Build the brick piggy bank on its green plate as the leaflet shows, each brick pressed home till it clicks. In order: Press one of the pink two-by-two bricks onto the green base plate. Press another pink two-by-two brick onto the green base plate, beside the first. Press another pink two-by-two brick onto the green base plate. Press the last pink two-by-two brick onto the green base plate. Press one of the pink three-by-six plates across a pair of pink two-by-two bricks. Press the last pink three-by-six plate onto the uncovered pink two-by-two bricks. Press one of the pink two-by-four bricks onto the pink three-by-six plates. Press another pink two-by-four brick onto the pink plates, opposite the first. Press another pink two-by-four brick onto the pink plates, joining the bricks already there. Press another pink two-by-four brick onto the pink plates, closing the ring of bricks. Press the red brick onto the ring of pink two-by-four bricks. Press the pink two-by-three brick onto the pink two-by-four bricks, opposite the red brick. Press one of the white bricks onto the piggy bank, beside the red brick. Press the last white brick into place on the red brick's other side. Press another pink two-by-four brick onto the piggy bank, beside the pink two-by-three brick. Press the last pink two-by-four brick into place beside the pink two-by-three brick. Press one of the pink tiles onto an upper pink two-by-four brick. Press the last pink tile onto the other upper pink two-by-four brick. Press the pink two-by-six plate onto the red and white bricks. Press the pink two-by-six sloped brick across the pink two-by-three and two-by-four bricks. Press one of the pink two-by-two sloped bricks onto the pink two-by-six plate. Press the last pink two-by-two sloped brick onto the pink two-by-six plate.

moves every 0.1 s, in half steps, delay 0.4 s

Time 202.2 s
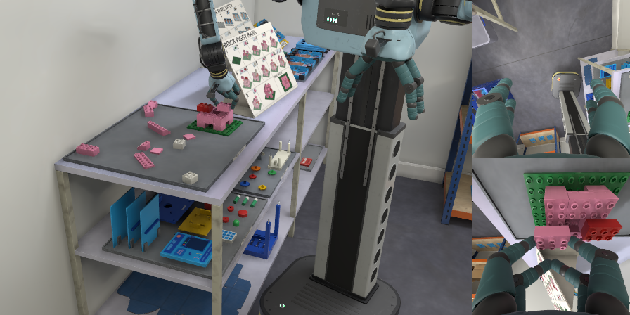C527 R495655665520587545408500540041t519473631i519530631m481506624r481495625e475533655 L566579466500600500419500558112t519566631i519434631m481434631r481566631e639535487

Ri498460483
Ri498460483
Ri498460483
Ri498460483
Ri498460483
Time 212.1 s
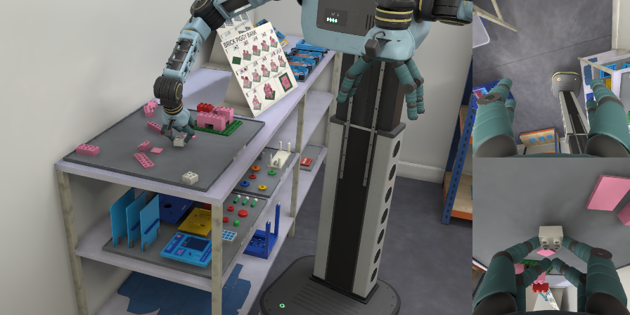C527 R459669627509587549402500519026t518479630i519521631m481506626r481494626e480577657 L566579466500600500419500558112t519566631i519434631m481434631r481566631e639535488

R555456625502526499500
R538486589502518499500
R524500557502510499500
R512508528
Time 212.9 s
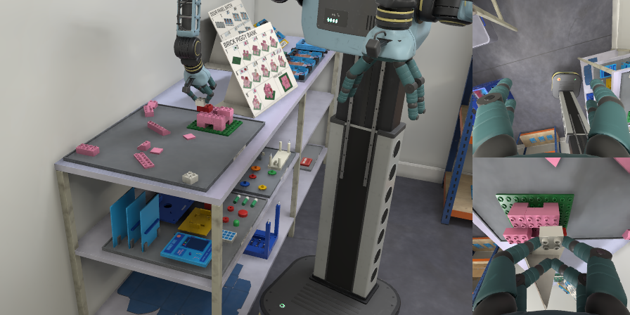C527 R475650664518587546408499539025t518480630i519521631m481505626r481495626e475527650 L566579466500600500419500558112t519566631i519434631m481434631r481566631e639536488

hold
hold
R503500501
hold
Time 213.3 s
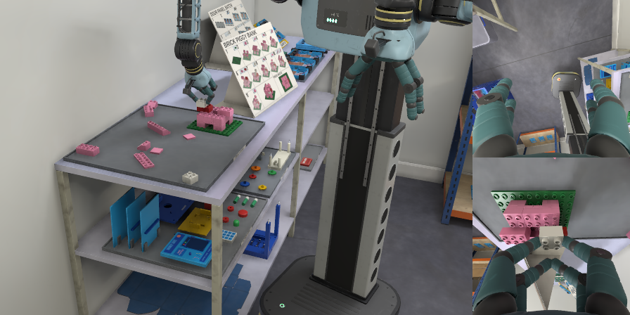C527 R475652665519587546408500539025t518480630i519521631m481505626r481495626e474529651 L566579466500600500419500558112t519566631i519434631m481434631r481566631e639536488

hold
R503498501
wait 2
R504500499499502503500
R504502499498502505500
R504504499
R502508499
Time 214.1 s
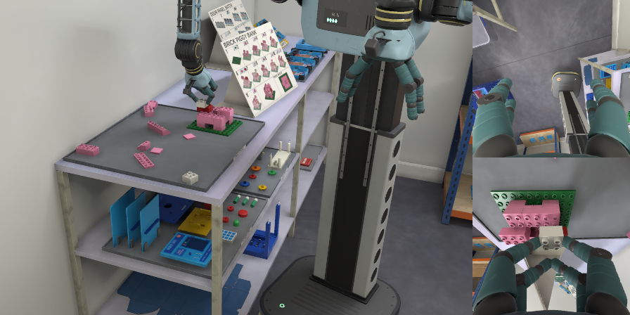C527 R475652665519587546408499539025t518480630i519521631m481505626r481495626e474529651 L566579466500600500419500558112t519566631i519434631m481434631r481566631e639536488

R502518499
R503530501
R503528503
R506522504
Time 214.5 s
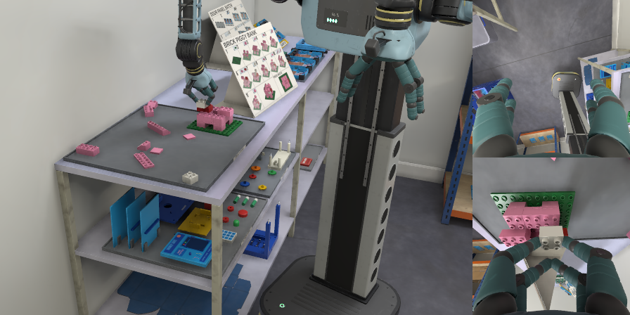C527 R476652665518587545408498540025t518480630i519521631m481505626r481495626e474529651 L566579466500600500419500558112t519566631i519434631m481434631r481566631e639536488

R503510503
R503504501
R502502499
R502504499
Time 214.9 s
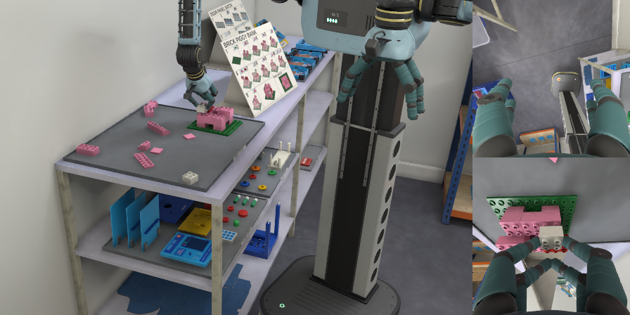C527 R476657665518587545408498540025t518480630i519521631m481505626r481495626e474533653 L566579466500600500419500558112t519566631i519434631m481434631r481566631e639536488

R503510501
R503514501
R503518501
R503522501
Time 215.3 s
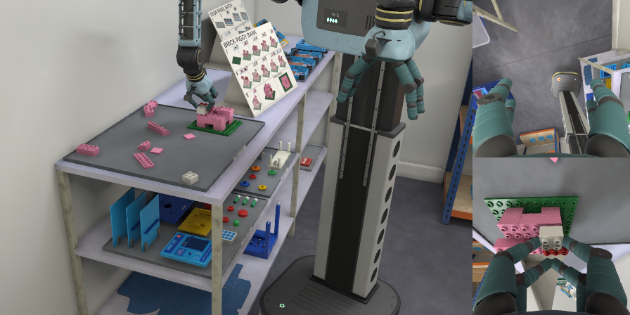C527 R476658665518587545408498540025t518480630i519521631m481505626r481495626e474535653 L566579466500600500419500558112t519566631i519434631m481434631r481566631e639536488

R503518501
hold
hold
hold
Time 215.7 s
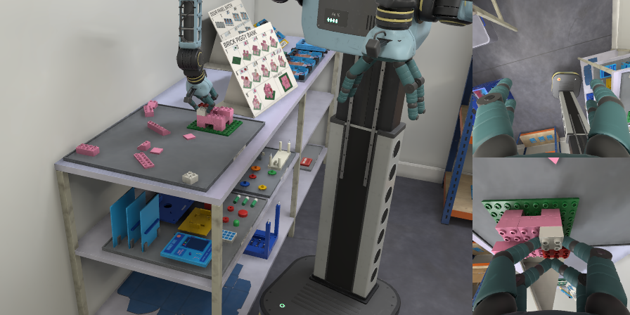C527 R476660665518587545408498540025t518480630i519521630m481505626r481495626e474537654 L566579466500600500419500558112t519566631i519434631m481434631r481566631e639536487

R501506502500500500500t501511497i500481494m500490495r500510495
R503498501t501500500i500499500m500499500r500499500
Rt500498500i500502500m500502500r500498500
R503496501t500496500i500504500m500504500r500496500
R503484501t500491501i500508500m500515502r500486502
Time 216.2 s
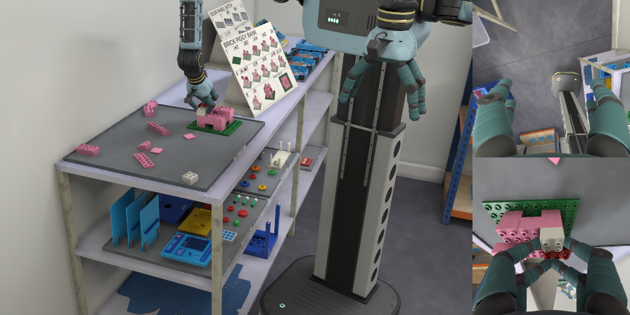C527 R476660665517588545408497540025t517481629i519522631m481505626r481495626e474537655 L567579466500600500419500558112t519566631i519434631m481434631r481566631e639536487

R503466497500502500500t500489501i500508500m500517503r500483503
R503450480496502501500t501494501i500503500m500517503r500484503
R503448454494504502500t501499500m500511502r500489502
R500462417491506503500t501502500i500498500m500507501r500493501
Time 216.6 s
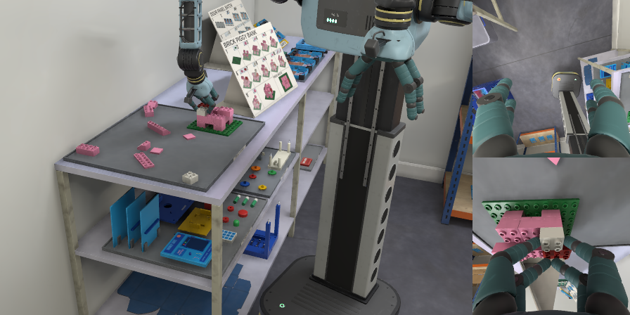C527 R476660665517588545408497540032t518477630i519525631m481508627r481491627e474537654 L566579466500600500419500558112t519566631i519434631m481434631r481566631e639536487

R497480384489508504500m500504501r500496501
R497494359485510505500e494524508
R498500344483512506500e491546510
R498502337481512507500r500499500e490566519
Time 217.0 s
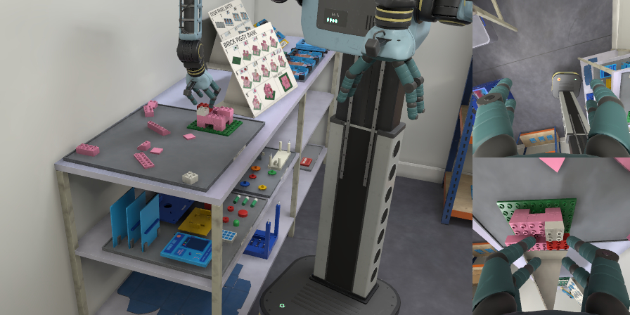C527 R476652660517589543409497541044t518470631i519530631m481526630r481475630e474529651 L566579466500600500419500558112t519566631i519434631m481434631r481566631e639536488

R498502333480512509500
R498502333480512509500
R496504334480514509500e532706544
R495508336481514511500
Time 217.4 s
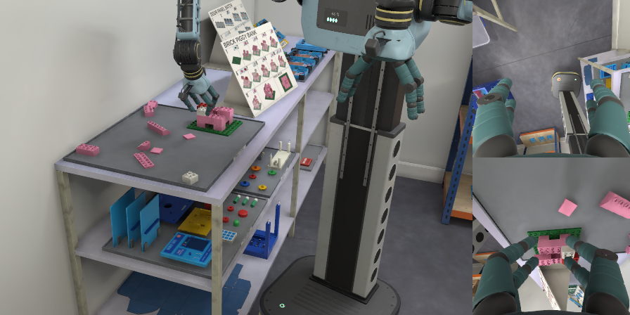C527 R475651636516592535412498547042t519471631i519529631m481528631r481472631e474531652 L566579466500600500419500558112t519566631i519434631m481434631r481566631e639535487

R495514334481514511500
R498530337482510510500
R500546345484510510500
R502560374487506511500
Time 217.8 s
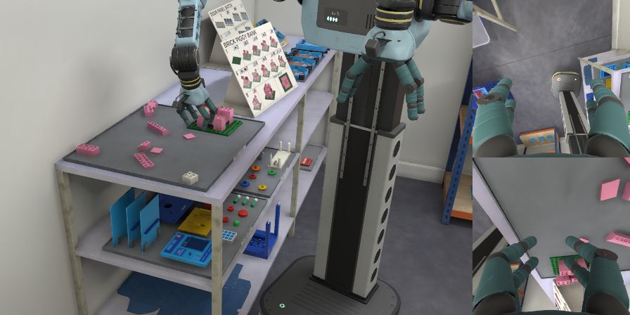C527 R474651607514596523415499553041t519471631i519529631m481528631r481471631e475554659 L566579466500600500419500558112t519566631i519434631m481434631r481566631e639535487

R503562408491504510500
R503552448492502507500
R502538476
hold
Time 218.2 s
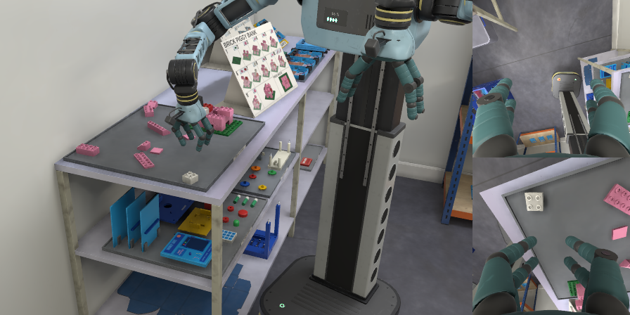C527 R473657580511599513420501559041t519471631i519529631m481528631r481471631e482586649 L566579466500600500419500558112t519566631i519434631m481434631r481566631e639535487

R502510499
hold
hold
hold
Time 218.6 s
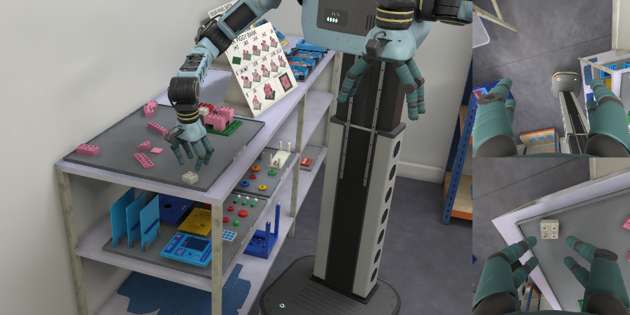C527 R473666570508599510420500561041t519471631i519529631m481528631r481471631e485595638 L566579466500600500419500558112t519566631i519434631m481434631r481566631e639535487

hold
hold
hold
R503516501502500499500
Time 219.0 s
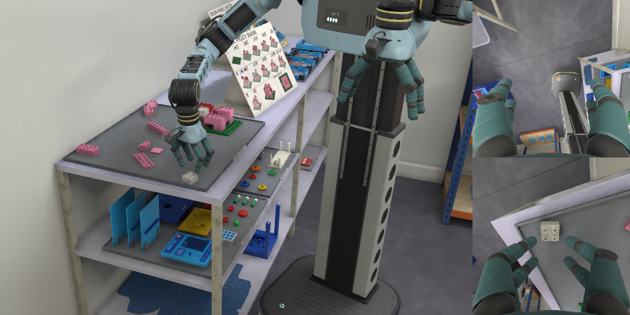C527 R473666570507599509420500561041t519471631i519529631m481528631r481471631e485596638 L566579466500600500419500558112t519566631i519434631m481434631r481566631e639535487

R504532501
R504540501
R504536501
R503522501
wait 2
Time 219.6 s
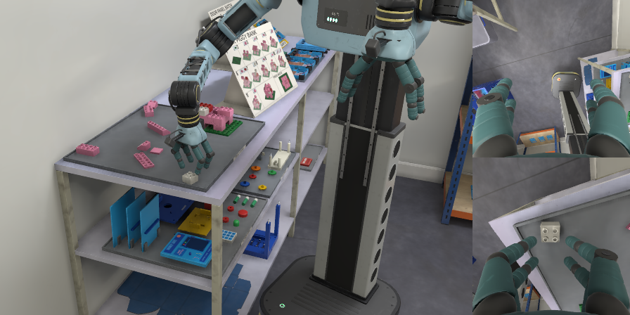C527 R473669570508599510420500561041t519471631i519529631m481528631r481471631e486596638 L566579466500600500419500558112t519566631i519434631m481434631r481566631e639535487

R503500501
hold
Rt500505500i500494500m500494500r500506500
R500498500t500511500i500488500m500488500r500512500
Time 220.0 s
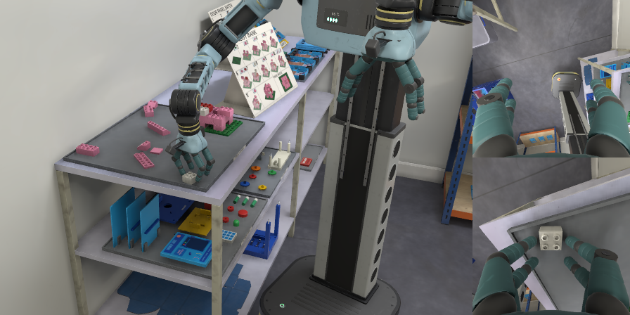C527 R474673570508599510420500561041t519471631i519529631m481528631r481471631e487598636 L566579466500600500419500558112t519566631i519434631m481434631r481566631e639535487

R499498498499500503500t500511500i500488500m500488500
Rt500502500i500495499m500495499r500505499
R502500499t500509496i500483493m500485494r500514494
Rt500518492i500470486m500475487r500525488
R501496504t500523490i500467483m500472484r500528485
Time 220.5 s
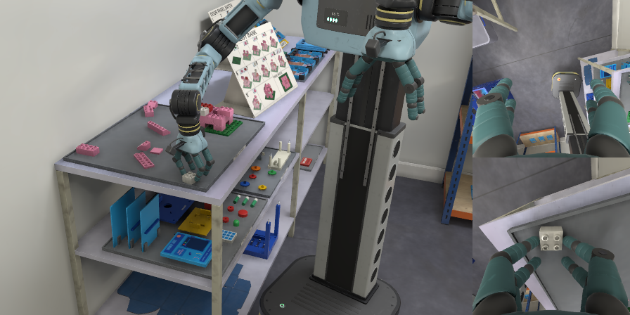C527 R474673570508599510420500561029t519478631i519523631m481522631r481478631e487598636 L566579466500600500419500558112t519566631i519434631m481434631r481566631e639535487

R503478516t500522491m500481489r500519490
R504454535500498500500t500523490i500465482m500483490r500517490
R508430569500496500500t500523491m500483491
R508414601500494500500
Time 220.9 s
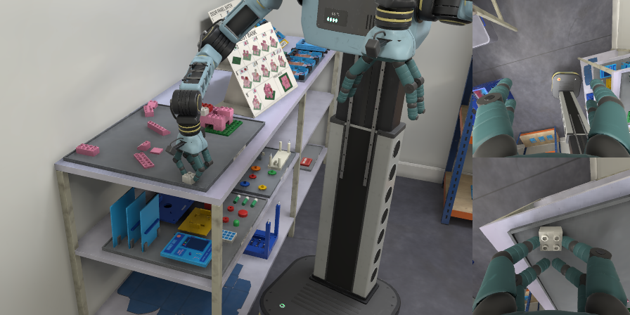C527 R474674570507599510420499561026t519479630i519521631m481505625r481494625e487598636 L566579466500600500419500558112t519566631i519434631m481434631r481566631e639535487

R509416622502494499500e464378608
R510424626502494499500
R511438621503492497500
R515458615503490497500e439250494
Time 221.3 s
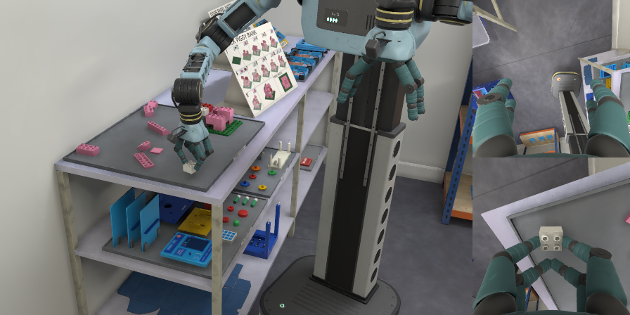C527 R474664579506599509419499559025t519480630i519521631m481505626r481494625e484590648 L566579466500600500419500558112t519566631i519434631m481434631r481566631e639535487

R515476615503490497500e453260451
R514486622501492497500
R513490644501494497500
R513492663501492497500
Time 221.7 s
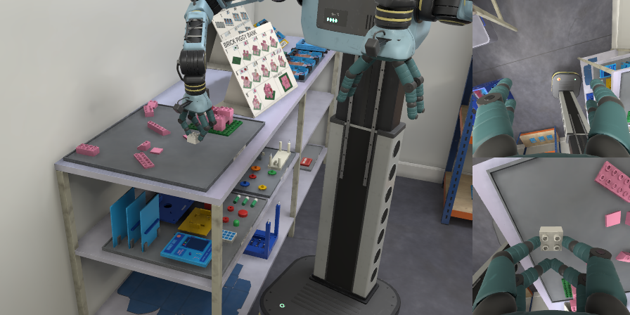C527 R475653598505599509417499556025t519480630i519521631m481504626r481494626e479568660 L566579466500600500419500558112t519566631i519434631m481434631r481566631e639535488

R513496676502490499500
R513496676502490499500
R515498675502490499500
R516498672502490499500
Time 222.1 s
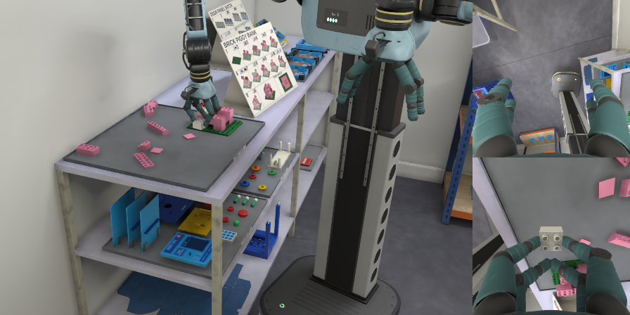C527 R478651619505599510414499551025t519480630i519521631m481504626r481494626e473532652 L566579465500600500419500558112t519566631i519434631m481434631r481566631e639535487

R517498668502490499500
R519500657502490499500
R518502634502492499500
R513504604502494499500
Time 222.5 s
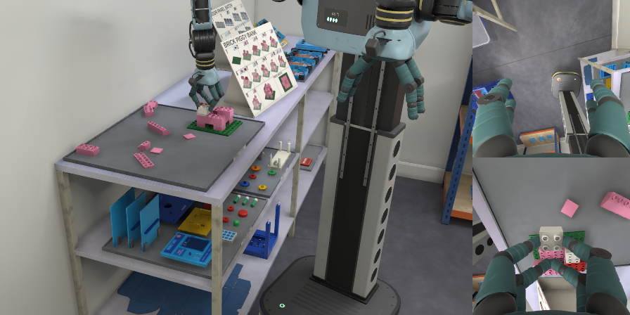C527 R480651649505599510411500546025t519480630i519521631m481504626r481494626e477521650 L566579466500600500419500558112t519566631i519434631m481434631r481566631e639535487

R510506564
R505506532
R504508511503498501500
R503508503
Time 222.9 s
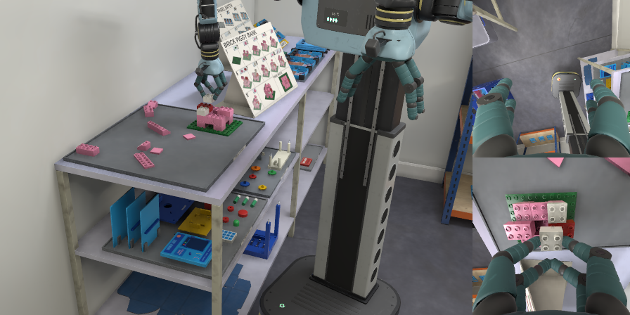C527 R482651674505599510409500541025t519480630i519521631m481504626r481494626e482521658 L566579466500600500419500558112t519566631i519434631m481434631r481566631e639535487

R503506501
hold
hold
R502500499
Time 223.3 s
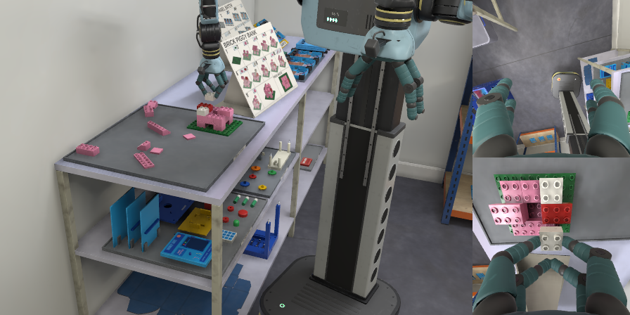C527 R483653680505599511408500540025t519480630i519521631m481504626r481494626e483523661 L566579466500600500419500558112t519566631i519434631m481434631r481566631e639535487

hold
hold
hold
hold
hold
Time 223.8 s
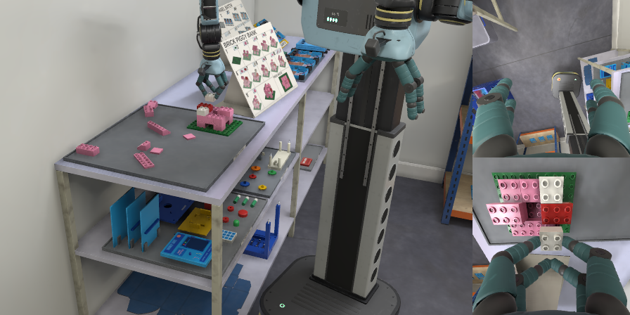C527 R483653681504599511408499539025t519480630i519521631m481504626r481494626e483523662 L566579466500600500419500558112t519566631i519434631m481434631r481566631e639535487

R501500504
R503502508501500502500
R505504507
R504508505
R503518501
R502530499
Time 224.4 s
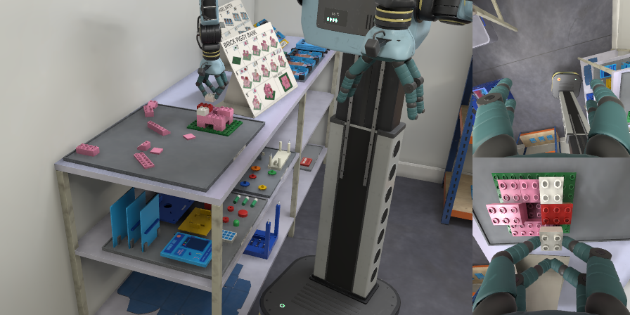C527 R482653681504599511408499539025t519480630i519521631m481504626r481494626e483523662 L566579466500600500419500558112t519566631i519434631m481434631r481566631e639535487

R501530497
R501522497
hold
R502504499
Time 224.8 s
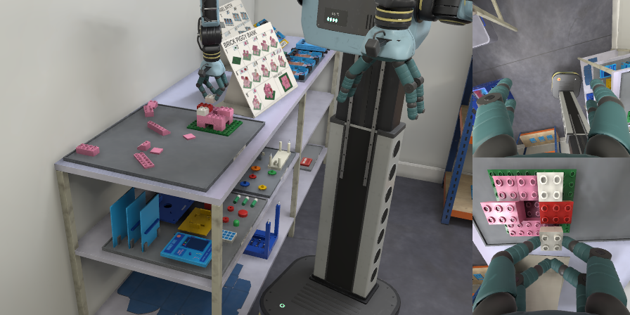C527 R483656681504599512408499539025t519480630i519521631m481504626r481494626e484525663 L566579466500600500419500558112t519566631i519434631m481434631r481566631e639535487

R502502499
R502504499
R503510501
R503516501
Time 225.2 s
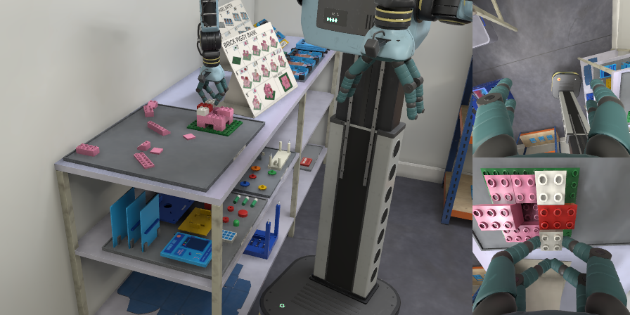C527 R482659681504599512408499539025t519480630i519521631m481504626r481494626e483529665 L566579466500600500419500558112t519566631i519434631m481434631r481566631e639535487

R503518501
R502522499
R502518499502498499500
hold
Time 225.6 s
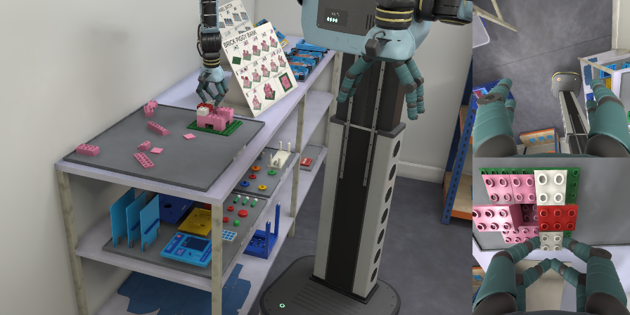C527 R482660681504599512408499539025t519480630i519521631m481504626r481494626e483530665 L566579466500600500419500558112t519566631i519434631m481434631r481566631e639535487

hold
hold
R503508501500500500500t500517494i500472488m500487493r500513493
R503500501t500506498i500490497m500496498r500505498
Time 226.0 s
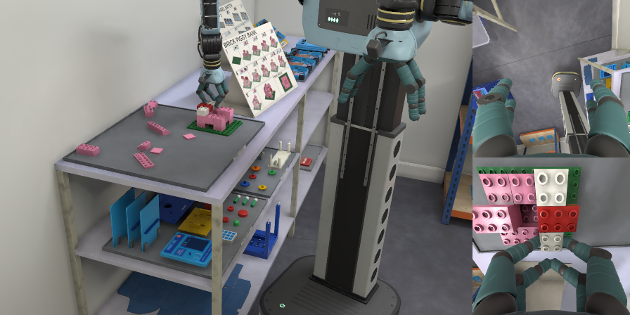C527 R483661681503599512408498539025t519480630i519521631m481504626r481494626e483531666 L567579465500600500419500558112t519566631i519434631m481434631r481566631e639535487

R503500501t500499500i500501500m500501500r500499500
R503498501t500497500i500503500m500503500r500497500
R503486501t500495500i500505500m500505500r500495500
R503466501t500491501i500508500m500516503r500485503
R503430501t500491501i500506500m500518504r500484504
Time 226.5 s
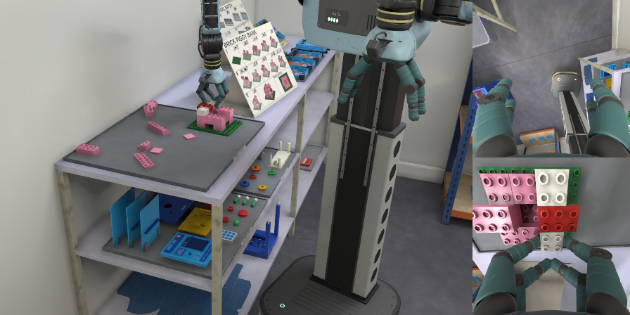C527 R483661681502599512408498539026t519480630i519522631m481505626r481494626e484531667 L566579466500600500419500558112t519566631i519434631m481434631r481566631e639535487

R504406501t500497501i500502500m500516504r500485504
R504422499m500511502r500490502
R504456499m500506501r500494501
Rm500504501
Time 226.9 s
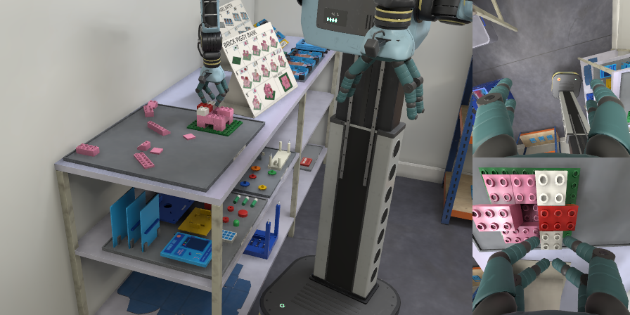C527 R482659681503599512408498539036t519474630i519527631m481511627r481488627e484529666 L566579466500600500419500558112t519566631i519434631m481434631r481566631e639535487

hold
hold
hold
hold
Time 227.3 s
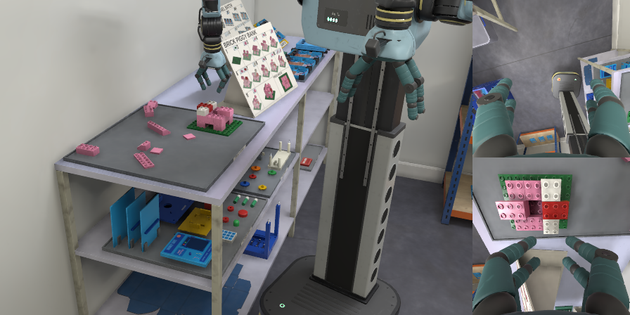C527 R483646681502599512408497539042t519471631i519529631m481527630r481473630e485517660 L566579466500600500419500558112t519566631i519434631m481434631r481566631e639535487

B504499504
Rr500499501 B514498517
B527498534
B537498546
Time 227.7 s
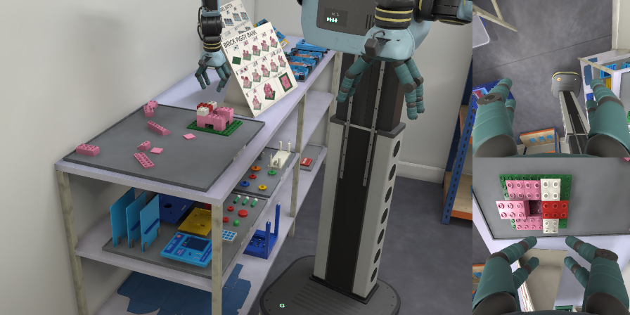C527 R483646681503599512408498539041t519471631i519529631m481529631r481472630e485517660 L566579466500600500419500558112t519566631i519434631m481434631r481566631e639535487

B540497549
B535497542
B523498528
hold
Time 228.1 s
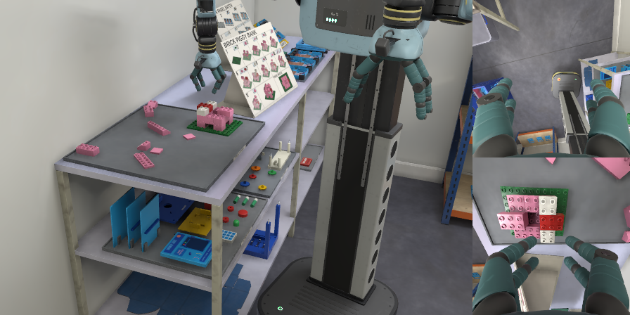C527 R476646673502599511406498534041t519471631i519529631m481529631r481471631e479517650 L570578463500600500416500554112t519566631i519434631m481434631r481566631e640535486

hold
hold
hold
hold
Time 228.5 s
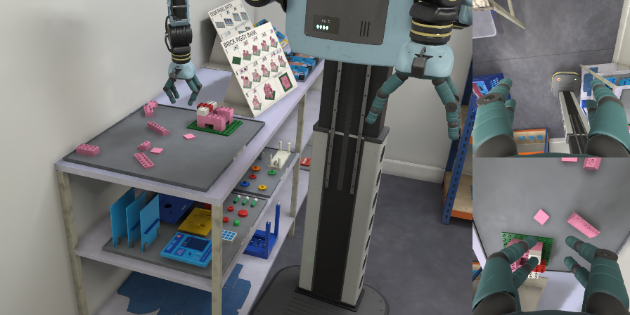C527 R458646644501599513403498522041t519471631i519529631m481529631r481471631e465517625 L576580445500600501410500544112t519566631i519434631m481434631r481566631e646535481

hold
hold
hold
hold
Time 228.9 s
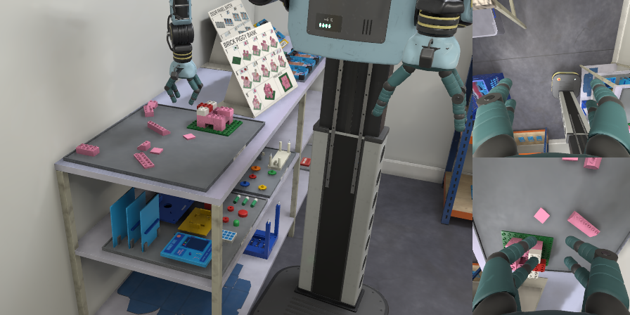C527 R460646647500599512403498523041t519471631i519529631m481529631r481471631e465517626 L578578450500600500410500544112t519566631i519434631m481434631r481566631e646535482

hold
hold
hold
hold
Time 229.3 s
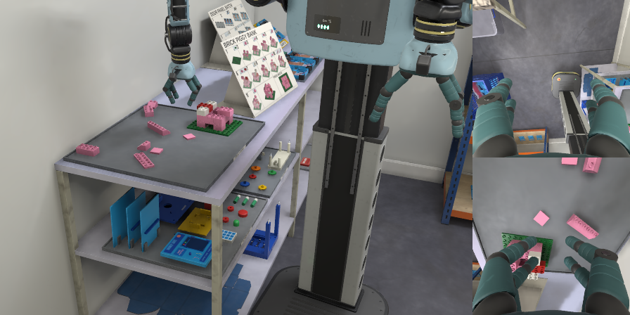C527 R459646646501599513403498523041t519471631i519529631m481529631r481471631e465517625 L577579447500600500410500544112t519566631i519434631m481434631r481566631e645535481

R502498502 L504504501
Re503500491 L505510503e500512500
Re505502483 L505520503e500522500
R502498502e508504476 L502528502e498532500
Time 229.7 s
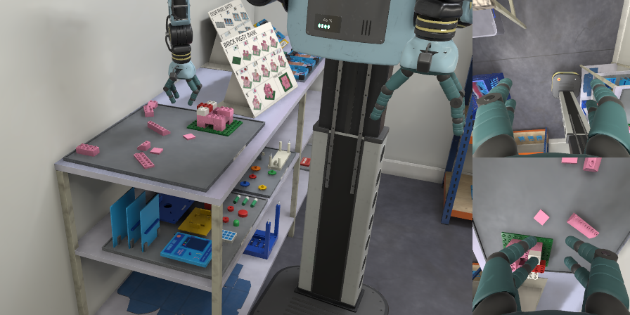C527 R459646646501599512403498523041t519471631i519529631m481529631r481471631e465517625 L577579448500600500410500544112t519566631i519434631m481434631r481566631e645535481

R502496500e509504470 L502534500e498538500
Re510508466 L502542500e500542500
Re512510463 L502546502e500548500
Re513514459 L503548504e500550500
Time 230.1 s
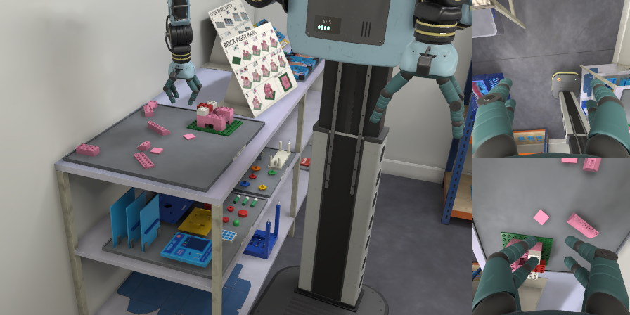C527 R459646646501599512403498523041t519471631i519529631m481529631r481471631e466517625 L577581448500600500410500544112t519566631i519434631m481434631r481566631e645537481

Re513516457 L503550504e500552500
R502500502e513518457 L504550501e500552500
Re515518459 L504548499e500550500
Re514520461 L502544500e500546500
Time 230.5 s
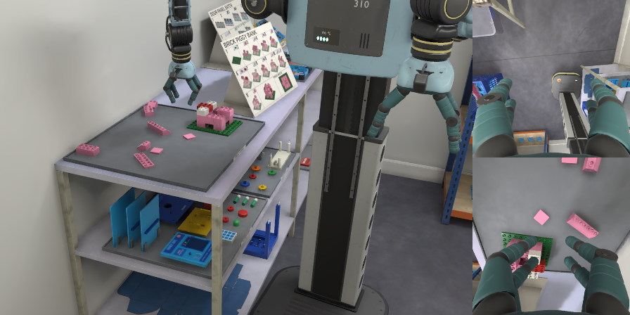C527 R459646646500599513403498523041t519471631i519529631m481529631r481471631e468518619 L577588448500600500410500544112t519566631i519434631m481434631r481566631e645544481

Re514518465 L502540502e498540500
R502502502e511516470 L502534502e500534500
Re508514476 L502526502e500528500
L502516502e500520500
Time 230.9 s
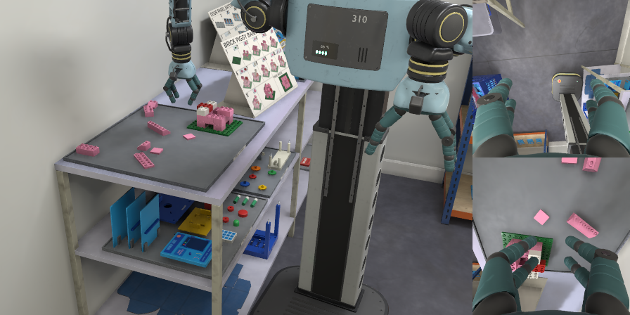C527 R459646646501599512403498523041t519471631i519529631m481529631r481471631e470521613 L577596448500600500410500544112t519566631i519434631m481434631r481566631e645553481

hold
hold
hold
Rt500499500
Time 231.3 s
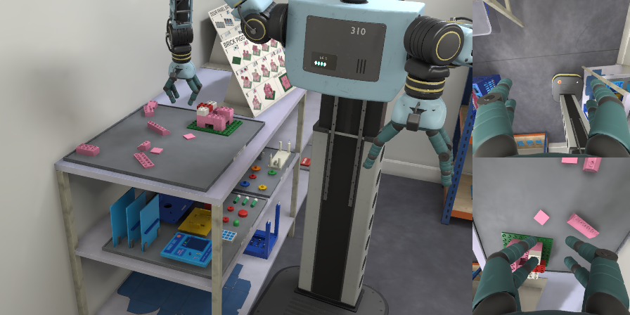C527 R459646646501599512403498523041t519471631i519529631m481529631r481471631e473523607 L577603448500600500410500544112t519566631i519434631m481434631r481566631e645559481

Rt500494502i500506502m500506501r500495501 L502502502
Rt500483503i500518503m500518503r500483503
Rt500475502i500530502m500527502r500470501
Rt500470499i500529499m500531499r500468499
Ri500523497m500524497r500476497
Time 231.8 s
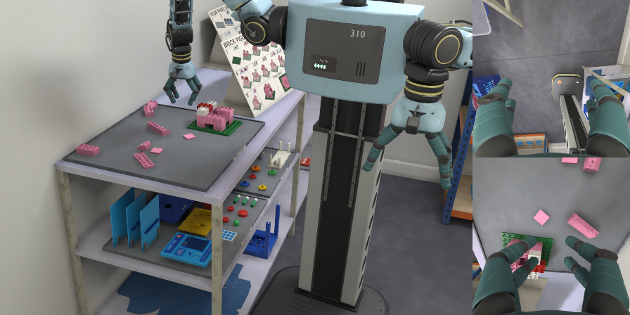C527 R459646646501599512403498523042t519471631i519529631m481529631r481471631e473524606 L577603448500600500410500544112t519566631i519434631m481434631r481566631e645560481

Rt500487497
hold
Rt500498499
Rt500505500i500495500m500495500r500505500
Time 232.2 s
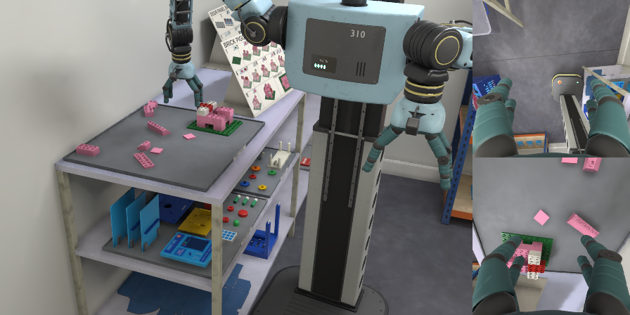C527 R459646646501599512403498523104t519439633i519559633m481560633r481439633e473524606 L577604448500600500410500544112t519566631i519434631m481434631r481566631e645560481

R502496502t500513500i500488500m500488500r500512500
R502494502
R502492502t500511500i500489500m500489500r500510500
R502490500t500512498i500489499m500490499r500510499
R502490500t500512493i500489497m500489498r500510499
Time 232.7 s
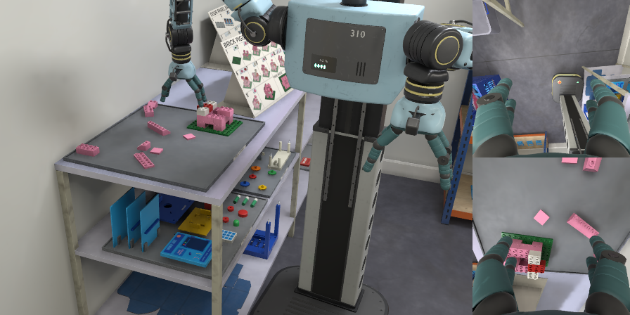C527 R459646646501599512403498523112t519435631i519565631m481565631r481435631e473524606 L577604448500600500410500544112t519566631i519434631m481434631r481566631e645560481

R500488502t500513488i500489492m500489493r500511495
R497490509500498500500t500516483i500485485m500486486r500512487
R489492518498496500500t500514486i500484483m500484483r500517482
R475494533498490500500t500510490i500487486m500486486
